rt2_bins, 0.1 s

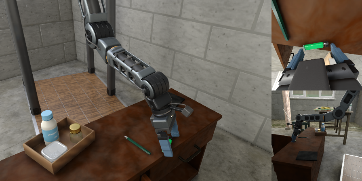R 887 111 18, 30 22 -93, -61 80 0, 94. Camera 1263 -293 528, -73 47 -50, 51 86 5

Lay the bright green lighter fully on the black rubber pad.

0 128 128 131 126 129 132 0
